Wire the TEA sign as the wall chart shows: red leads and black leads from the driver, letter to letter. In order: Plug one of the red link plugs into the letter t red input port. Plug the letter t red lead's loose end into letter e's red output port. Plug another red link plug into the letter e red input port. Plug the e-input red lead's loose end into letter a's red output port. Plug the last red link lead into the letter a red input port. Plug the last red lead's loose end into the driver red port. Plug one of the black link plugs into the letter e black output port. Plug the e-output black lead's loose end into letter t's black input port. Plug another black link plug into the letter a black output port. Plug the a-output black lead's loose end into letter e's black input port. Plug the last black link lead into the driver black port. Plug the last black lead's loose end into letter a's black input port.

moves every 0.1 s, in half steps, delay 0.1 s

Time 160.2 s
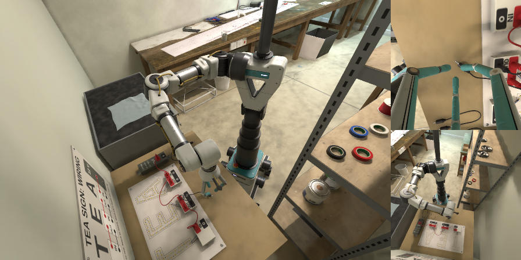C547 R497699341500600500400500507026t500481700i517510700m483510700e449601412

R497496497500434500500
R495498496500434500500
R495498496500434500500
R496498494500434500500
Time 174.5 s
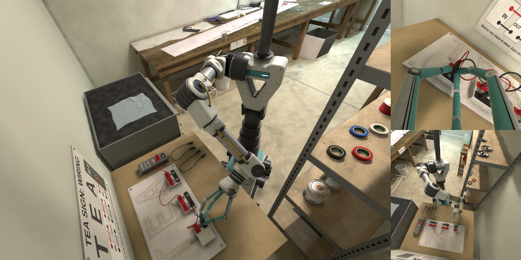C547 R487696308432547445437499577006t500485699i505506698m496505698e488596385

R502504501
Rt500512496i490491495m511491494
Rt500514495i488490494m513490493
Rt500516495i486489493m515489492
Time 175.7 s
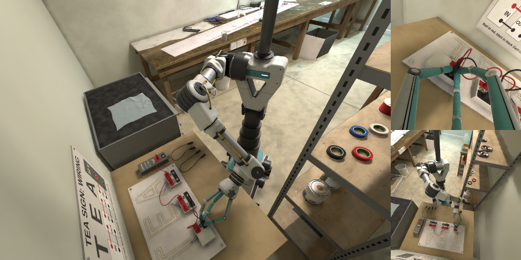C547 R487698308432547444437499577006t500485699i506505698m498505698e488597385

Rt500512496i488492494m511491494
R502504501t500504499i496497499m504497499
R501500503t500499500i500501500m499500500
R501494503t500499500i500501500m498501500
R500488500503500499500t500498500i501500500m498501500
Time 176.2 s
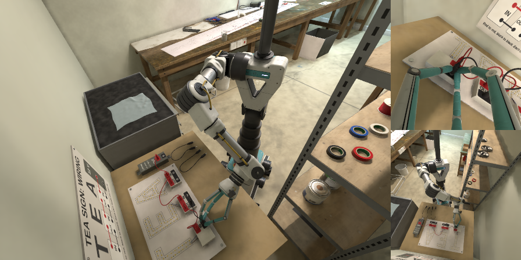C547 R487699308432547444437499577008t500484699i507506698m497505698e488598385

R499482497508502488500t500498500i502500500m498501500
R498480495518504474500t500494500i507503500m494503500
R494476492530506458500t500494500i509504500m489504500
R493474489540506442500t500497500i507503501m490504501
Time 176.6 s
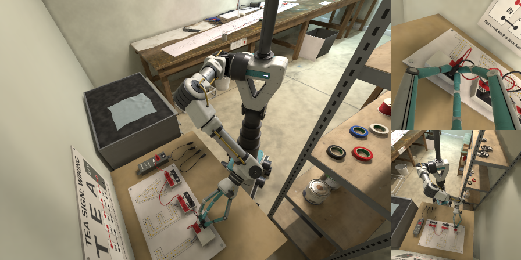C547 R486697308434554447437500578014t500480699i510507698m494507698e485595387

R490470486545506433500t500501500i504501501m493502501
R489470483547504428500t500503501
R488470481547504428500
R487474478546504430500t500501500i502500500
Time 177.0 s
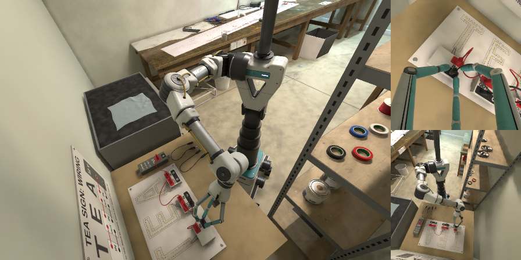C547 R486695308458585468441501581027t500478699i516510699m483510699e469594396

R489480483541504438500i503501501
R493486489530504451500t500504500i499499501m501499501
R499492496517502470500t500509500i494496500m506496500
R503494499t500501500i499499500m501499500
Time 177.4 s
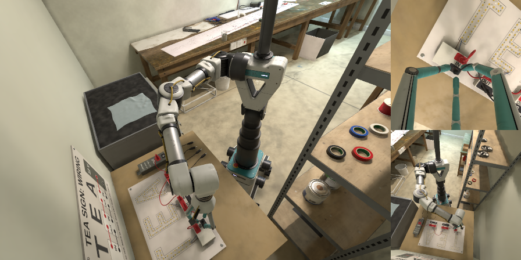C547 R486693306493599492445503583026t500480699i516510700m483510699e465605397

Rt500505498i492495497m509495497
Rt500502500i499499500m502499500
Ri497498501m503498501
Rt500502501i499499501m501499501
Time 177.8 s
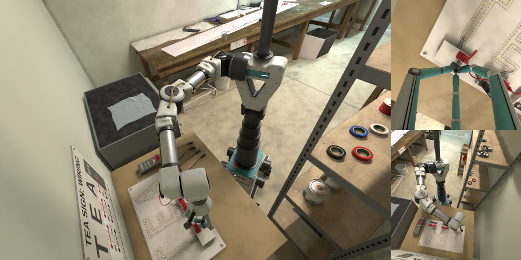C547 R486692306499600495445504583010t500487698i509506698m490506698e466607396

Rt500501500i499499500
Rt500508497i491494496m510494496
Rt500514495i484490493m517490493
R502498501t500515494i481489491m520489491
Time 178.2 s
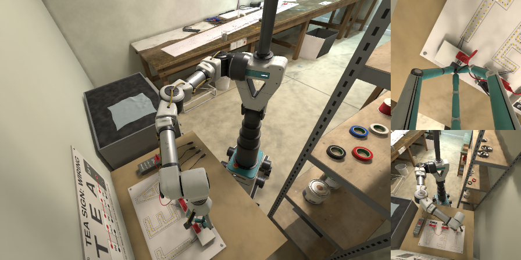C547 R486692306499600495445504584006t500490699i507505699m492505699e466607396

Rt500512496i485491494m516491493
hold
hold
R503502503t500517493i478487489m523486489
R504506506
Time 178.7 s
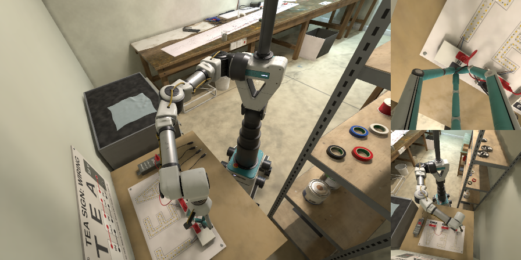C547 R486692306499600495445504584002t500492698i506504698m493504699e466607396

R504512506
R503520503t500520492i475485487m526485487
R501526503t500522491i473484485m529483485
R502530501i472483485m530483484
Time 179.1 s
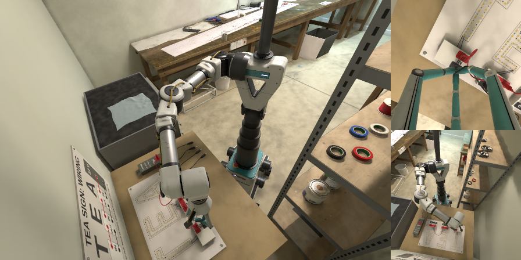C547 R487693307499600494445504584002t500493698i505504698m493504698e465607396

Rt500523490
R504520501i472483485
Ri471482484m531482483
Rt500524489i470481483m532481482
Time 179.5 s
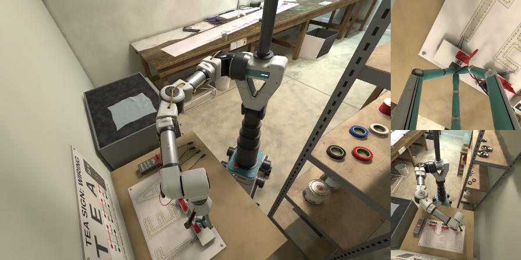C547 R486694307499600494445504584002t500493697i505504698m493504698e466608396

Rt500525489i469481482m533481481
Rm533481482
R504510501t500517493i477486488m524486488
R504500501500500500500t500504499i493495497m508495497
R504496501t500490502i509504502m492504501
R503494503t500492502i507503502m494503501
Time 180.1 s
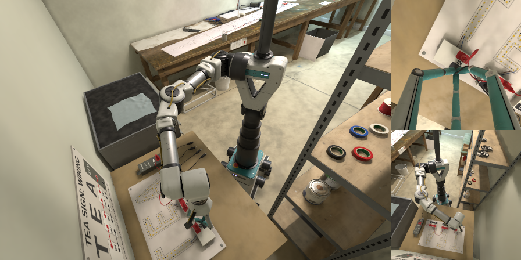C547 R486694306499600494445504584003t500492698i506505698m493505698e466608396

R503492503t500487502i512506502m489506501
R501486503t500492501i512506501
R502480501t500495500i512506500
R503476503t500500499i507503500m499500500
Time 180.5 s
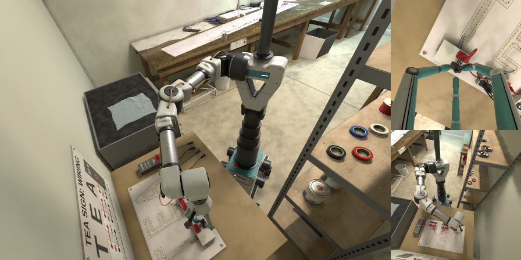C547 R486693307499600494445504584029t500479700i518511700m482510699e465607397

R502468513t500501500
R502460530t500502500i501500500m502499500
R497460561500498500500i497498500
R497464590502496501500i496498500
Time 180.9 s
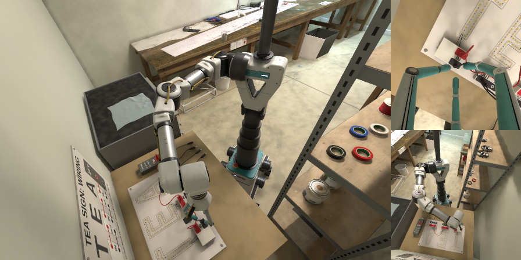C547 R486687309499600494445504584031t500480699i523513699m482510699e463604398

R495478621i496498500
R494488642504494499500t500502499m503498499e418472594
R494502655t500499500i498499500m499500500e419480601
R493510657505494498500t500499500m499500500e424490607
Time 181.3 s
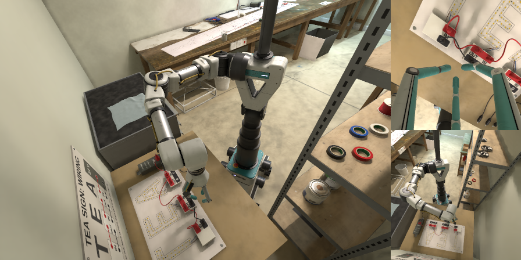C547 R485684330498600494443504582025t500482699i518510699m485509699e450598412

R495520657505494498500e433498604
R495522656506494500500e440504604
R495526656506494500500e444506610
R495528656506494500500
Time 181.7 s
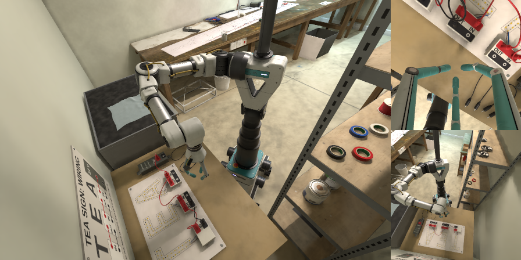C547 R484687358499600496440503580026t500480699i517510699m483509699e438596431

R494526655504494499500
R494526653504494499500
R495528645504494499500
R495530632504494499500
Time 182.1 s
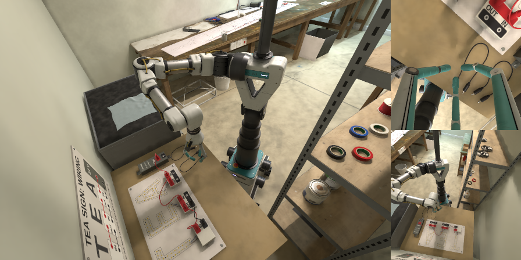C547 R483692385499600497437502578026t500480699i517510699m483509699e430598451

R498532607504496499500e484518592
R499530580504496499500e490514571
R501524549e495516543
R501518528e496516528
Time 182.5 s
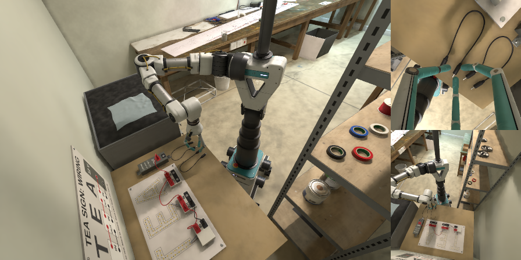C547 R482698403500600499435501576026t500480699i517510699m483509699e427602467

Re500506513
R502502505
R504498501
hold
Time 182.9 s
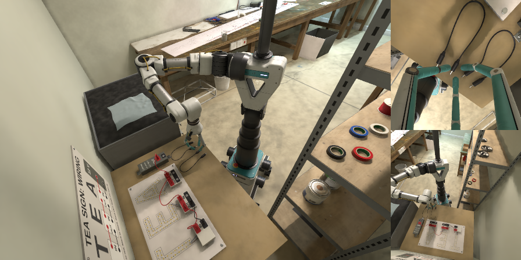C547 R482700405500600500435500576026t500480699i517510699m483509699e427603470

hold
R502506501
R502514501
R502526501
R502532501500498500500
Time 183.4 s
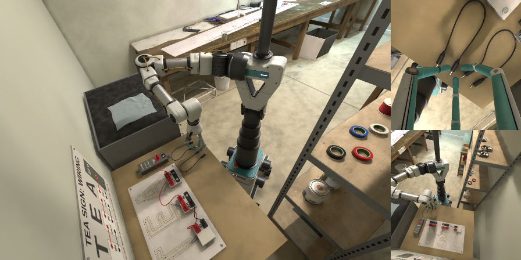C547 R482701405500600500435500576026t500480699i517510699m483509699e427603470

R502530501
R502524501
R502514501
hold
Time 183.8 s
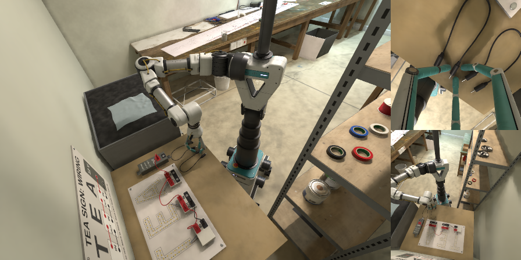C547 R482706405500600500434500575026t500480699i517510699m483509699e427606468

hold
Rt500504500i496498500m504498500
hold
Rt500504500
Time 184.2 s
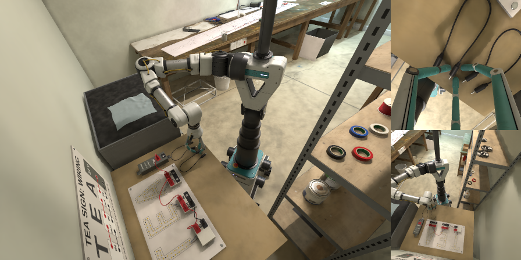C547 R482707405500600500434500575023t500482699i516509699m484509699e427606468

Rt500504500i497498500m503498500
Rt500504500i497498500m504498500
Rt500499500i497498500m499500500
R502502501t500503499i497498499m503498499
Rt500508498i492495497m509495497
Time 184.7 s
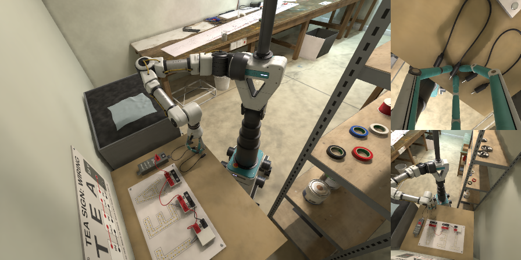C547 R482707405500600500434500575018t500485700i513508699m487508699e427606468

Rt500513496i487492495m515492495
Rm514491494
R500502500506500494500t500513496i492491497m507491497
R496502499516500485500i495491497m503491498
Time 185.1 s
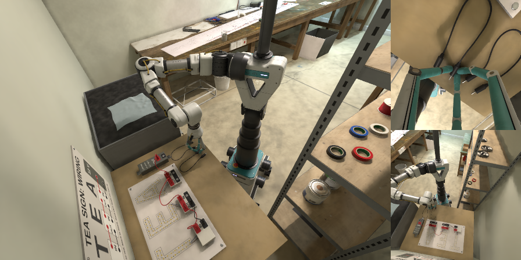C547 R482707405500600500434500575008t500486699i506506697m495507697e427606468

R493502495526500475500t500513496m503490498
R494504494530500468500i491492496m509492496
R494504494531500467500
R494506494531500467500
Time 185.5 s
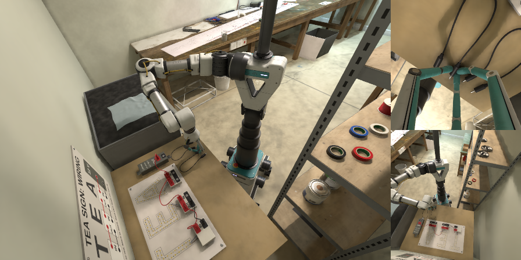C547 R482707405513599512434500575008t500486699i505506697m494506697e427608467

R494506494531500467500
R493508495531500467500
R495508496530500468500e506528460
R495510496530500468500e508530454
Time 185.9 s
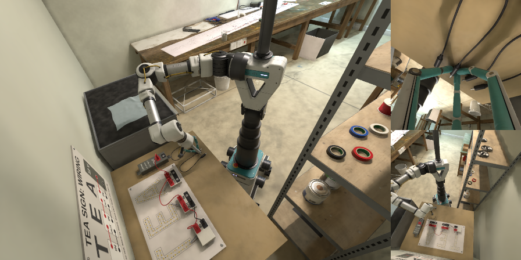C547 R482707405533590529434500575007t500486699i504507697m495506697e427612462

R497508497525500473500i493491496m508492496e508526460
hold
R502504501
Ri495490497
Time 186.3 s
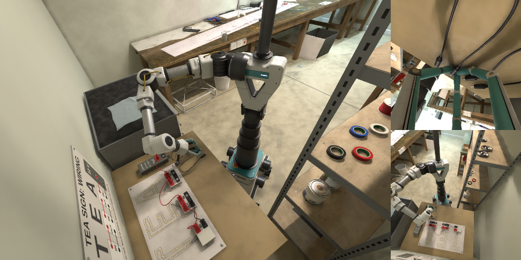C547 R481707405547578541434500575007t500486699i503506696m495506697e428616455

hold
hold
R504500501t500516495i492488496m512490494
R504496501t500517494i491487495m513489493
R504490501498500506500
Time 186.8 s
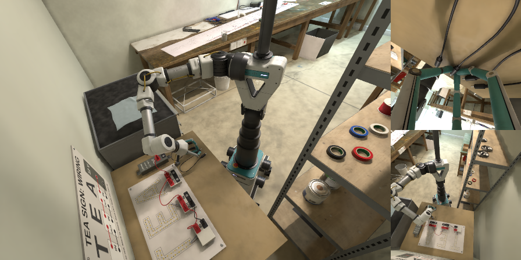C547 R481707405547578542434500575007t500486699i504506696m495506697e428616455

R504480501492502512500
R504468495481504523500
R503456486472504537500
R501452475464506549500
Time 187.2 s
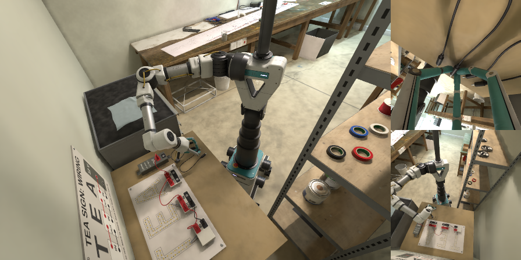C547 R481704404540584536435499576006t500486699i504506697m496506697e428614458

R499454461458506559500
R497462450452508563500
R495468443451506565500e509440476
R494474439449508567500e516440455
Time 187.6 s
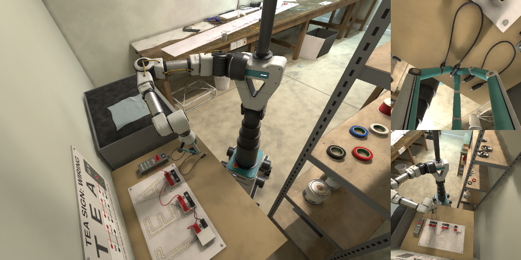C547 R478698395508599511439496579006t500486699i504506697m496506697e428604461

R492476438450508567500
R493478436449508567500
R493482436449508567500
R491486435449506565500
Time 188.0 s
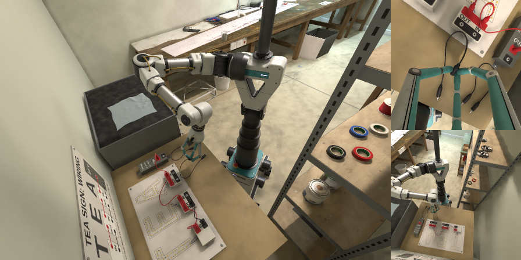C547 R473694383468593483444496583006t500486699i504506697m496506697e432594449

R487488436449506565500
R477492439453506562500i490486494e571520368
R470496442456506557500
R459502449462506548500
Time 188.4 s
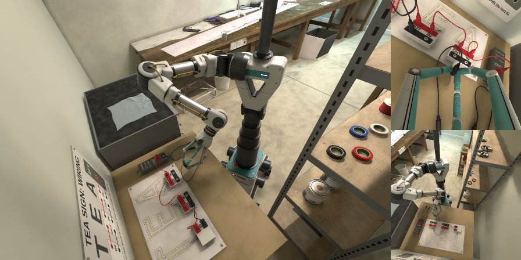C547 R467691370436567461448500585006t500486699i505506697m496506697e442593425

R451510459468506542500
R451514470476504532500
R461514478483504524500
R477512487490502516500
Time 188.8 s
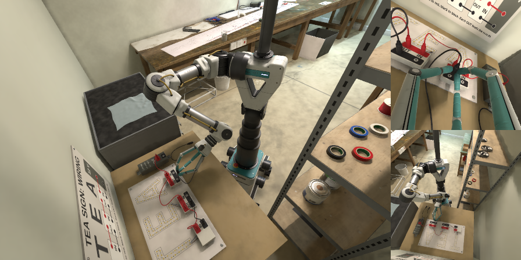C547 R458691362422542454450503587006t500486699i505506697m496506697e449600412

R491510495
hold
hold
R502498501
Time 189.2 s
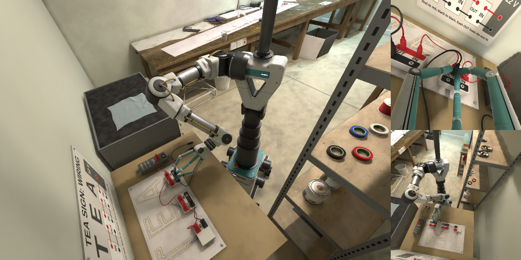C547 R456693361420537453451503587006t500486699i505506697m496506697e451604410

hold
hold
hold
hold
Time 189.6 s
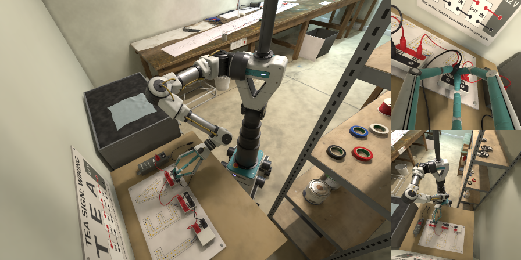C547 R456693361420537453451503587006t500486699i505506697m496506697e451604410

hold
R502500501499500497500
R502502501500500494500
R502504501499502491500
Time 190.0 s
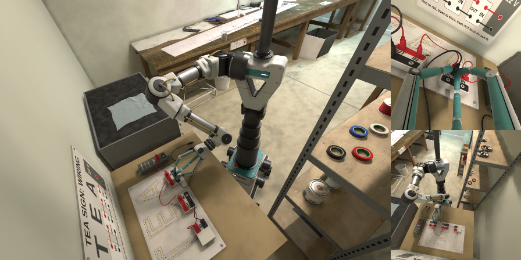C547 R456693361420537453451504587006t500486699i505506697m496506697e451604410

R502504501499502491500
R504508501
R504512501
R504516501
